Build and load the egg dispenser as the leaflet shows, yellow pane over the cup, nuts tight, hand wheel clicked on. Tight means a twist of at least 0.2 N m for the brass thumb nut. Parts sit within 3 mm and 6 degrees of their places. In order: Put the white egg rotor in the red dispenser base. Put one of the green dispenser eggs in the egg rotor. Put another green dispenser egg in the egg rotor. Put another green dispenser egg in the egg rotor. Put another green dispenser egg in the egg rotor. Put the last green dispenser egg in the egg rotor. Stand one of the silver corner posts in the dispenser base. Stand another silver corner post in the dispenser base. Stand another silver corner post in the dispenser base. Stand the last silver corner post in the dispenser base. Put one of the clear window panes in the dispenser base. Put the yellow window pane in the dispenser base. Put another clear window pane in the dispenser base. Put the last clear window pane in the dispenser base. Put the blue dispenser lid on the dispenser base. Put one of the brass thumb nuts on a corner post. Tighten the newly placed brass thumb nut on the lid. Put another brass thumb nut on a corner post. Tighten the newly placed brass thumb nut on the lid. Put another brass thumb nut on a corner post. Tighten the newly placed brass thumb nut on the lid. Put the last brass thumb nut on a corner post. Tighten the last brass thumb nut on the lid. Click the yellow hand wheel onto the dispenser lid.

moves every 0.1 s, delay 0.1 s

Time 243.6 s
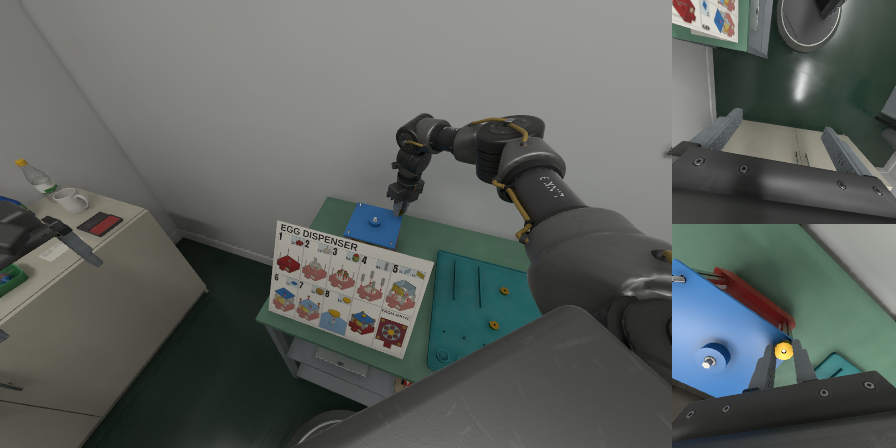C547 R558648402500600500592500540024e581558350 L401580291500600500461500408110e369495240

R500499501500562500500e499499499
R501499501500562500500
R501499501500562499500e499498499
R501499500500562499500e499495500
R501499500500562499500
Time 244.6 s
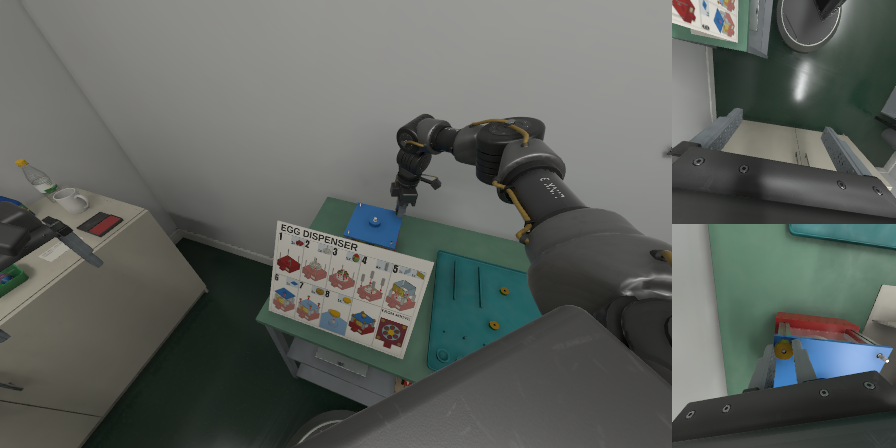C547 R558648402500600500489500401024e581558349 L401580291500600500461500408110e369495240

R501498500500562500500
R501498500500562500500e500498501
R501498500500562500500
R501498500500558500500e500498500
R501498500500539500500
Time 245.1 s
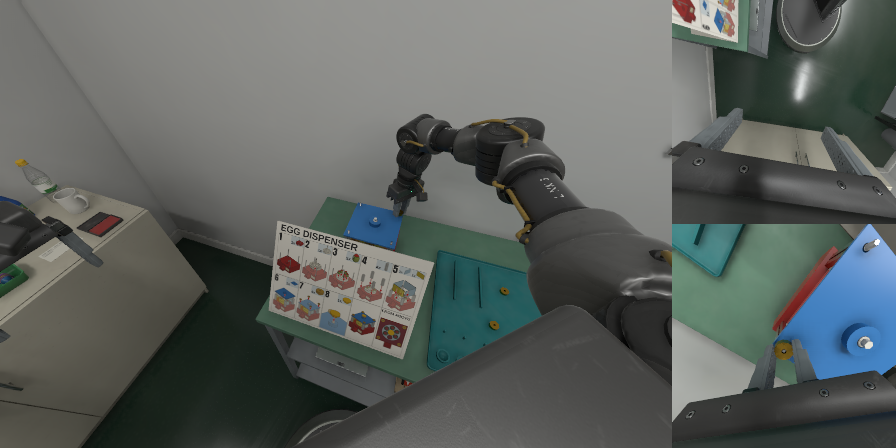C547 R558648402500600500408500460024e581558349 L401580291500600500461500408110e369495240

R500498500500518500500
hold
hold
R501499500500500500510
hold
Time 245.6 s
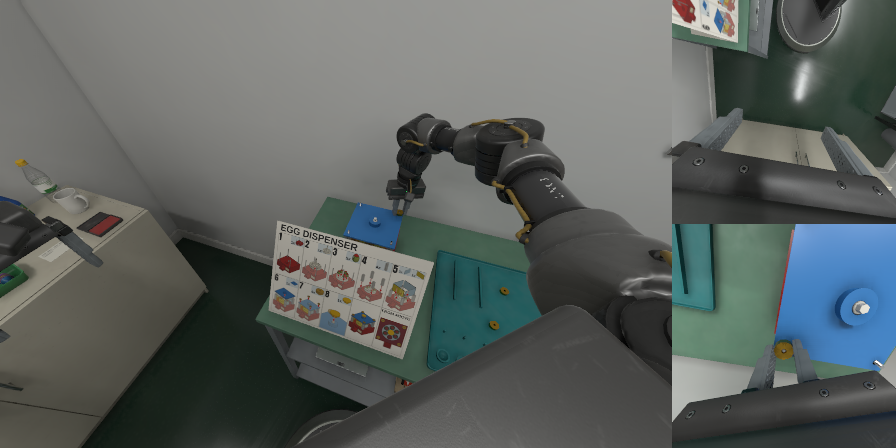C547 R558648402500600500400500493025e581558349 L401580291500600500461500408110e369495240

hold
hold
R500500499500496500500
R500500499500477500500
R499500500500456500500
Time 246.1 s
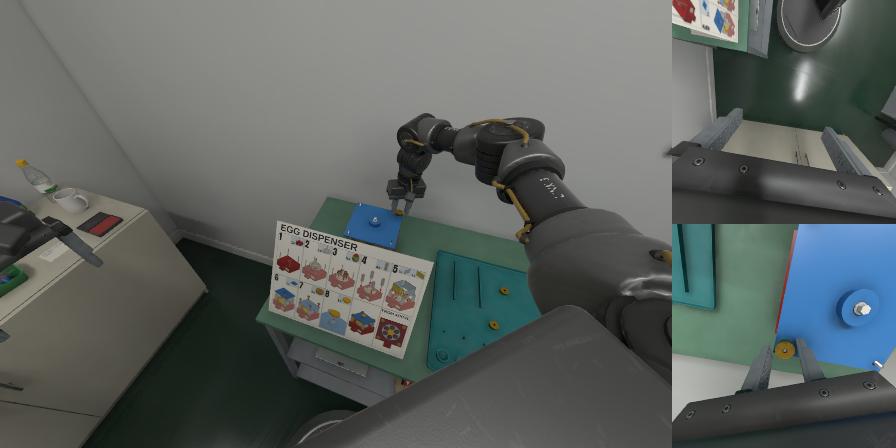C547 R558648402500600500401500489035e581558350 L401580291500600500461500408110e369495240

R499500500500442500500e496489502
R499499500500438500500
R500499500500438500500
R500500500500438500500
R500500500500438500500
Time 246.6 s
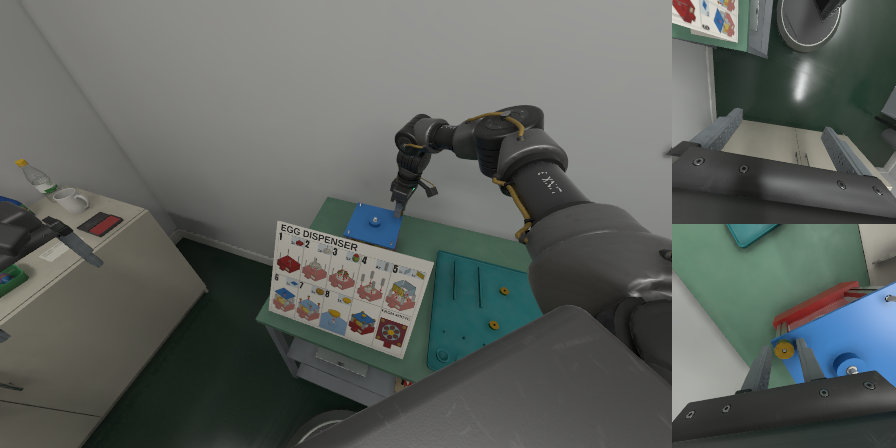C547 R558648402500600500453500412035e580554350 L401580291500600500461500408110e369495240

R500500500500439500500e501495500
R500500500500439500500 Le501500500
R500500499500439500500e501500501
R500497501501438501500e503500500
R502502499500443500500e504505499 Le499501501
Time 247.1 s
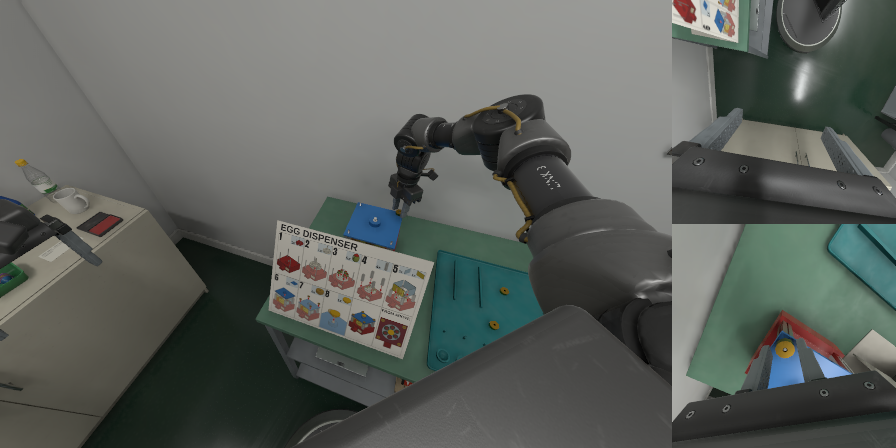C547 R558648402500600500552500415035e579551350 L401580291500600500461500408110e369495240

R500500500500462500500
R500501499500483500500
hold
R500499500
hold
